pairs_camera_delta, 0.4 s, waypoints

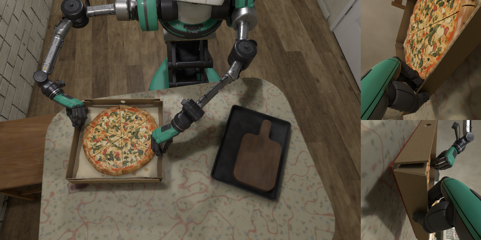R -415 19 977, 10 97 23, 99 -8 -8, 0, tips 16 37 124, 21 49 125, 5 50 123, -13 50 122, -28 49 109. L -75 119 932, -7 83 55, 100 2 10, 0, tips 15 -37 124, 22 -49 125, 4 -49 125, -13 -49 122, -27 -49 109. Camera 1725, 1 -43 -90

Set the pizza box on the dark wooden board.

R: position x=+0 y=-2 z=-3 rotation rx=-0.1 ry=+0.1 rz=+0.1 thumb thumb_x=+3 thumb_y=+33 thumb_z=-17 index index_x=-3 index_y=-18 index_z=-9 middle middle_x=+0 middle_y=-5 middle_z=-3 ring ring_x=+1 ring_y=-6 ring_z=-2 little little_x=+0 little_y=+1 little_z=+0 | L: position x=+0 y=-3 z=-2 rotation rx=+0.0 ry=-0.2 rz=-0.1 grip=+1 thumb thumb_x=+5 thumb_y=-33 thumb_z=-17 index index_x=-2 index_y=+16 index_z=-8 middle middle_x=+1 middle_y=+9 middle_z=-6 ring ring_x=+1 ring_y=+5 ring_z=-2 little little_x=+0 little_y=+0 little_z=+0
